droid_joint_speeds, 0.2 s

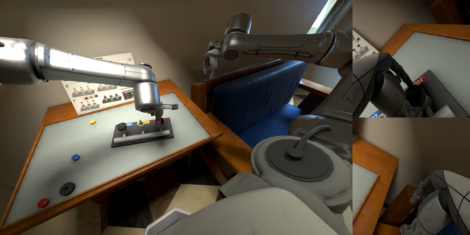R joints 69 104 -62 124 75 -65 61, 569 -483 228, 0 0 -100, 96 -26 0, 29, tips 14 20 134, 17 82 135, 7 47 80, -11 43 71. L joints 111 21 -94 97 -110 59 -94, 520 -168 86, 0 0 -100, -92 40 0, 27, tips 14 -20 134, 17 -79 136, 7 -47 69, -11 -44 62. Torso joints 620. Base. Camera 126 -43 502, 62 -35 -70, -49 -87 0

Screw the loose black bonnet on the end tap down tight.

[0.00, -0.01, 0.00, 0.00, -0.01, -0.01, 0.01, 0.72, 0.000, 0.000, 0.000, 0.000, 0.000, 0.000, 0.000, 0.000, 0.000, 0.000, 0.000, 0.000, 0.15, -0.46, -0.01, -0.41, 0.34, 1.07, 1.45, 0.70, 0.000, 0.000, 0.000, 0.000, 0.000, 0.000, 0.001, -0.001, 0.012, 0.000, 0.006, 0.016, 0.001, 0.000, 0.000, 0.00]
